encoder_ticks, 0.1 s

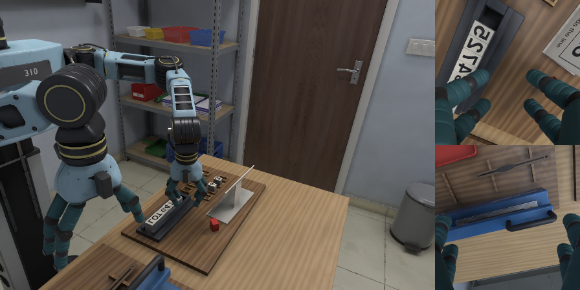R joints 93 23 -73 59 -97 107 137, 590 -172 281, 0 0 -100, 21 98 0, 112, tips 19 -66 131, 19 66 131, -19 66 131, -19 -66 131. L joints 89 33 -103 83 -90 80 82, 524 168 99, -3 6 -100, 85 53 1, 38, tips 19 27 131, 19 -27 131, -19 -27 131, -19 27 131. Torso joints 711. Base. Camera 915 -397 623, -42 78 -46, 87 49 5
3102,2310,1219,2721,939,3264,3610,112,19,-66,131,19,66,131,-19,66,131,-19,-66,131,3061,2425,881,2993,1020,2964,2979,38,19,27,131,19,-27,131,-19,-27,131,-19,27,131,711,0,0,2048

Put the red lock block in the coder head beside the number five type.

3102,2310,1219,2721,939,3263,3610,112,19,-66,131,19,66,131,-19,66,131,-19,-66,131,3044,2425,896,2984,1017,2930,3364,38,19,27,130,19,-27,131,-19,-28,131,-19,27,131,711,0,0,2048
